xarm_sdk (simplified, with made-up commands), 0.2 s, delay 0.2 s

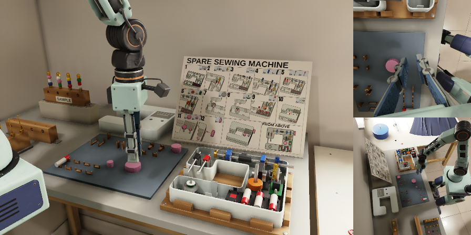R 345 -72 104, -1 1 -100, -86 -51 0, 21. Base. Camera -104 -544 449, 74 56 -37, 60 -80 -2
arm.set_servo_cartesian([345.4, -71.6, 104.1, 179.8, 0.5, -59.4])
arm.set_gripper_position(130)
base.move(0.0, 0.0, 0.0)

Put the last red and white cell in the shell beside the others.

arm.set_servo_cartesian([326.4, 19.7, 97.5, 180.0, 1.0, -24.0])
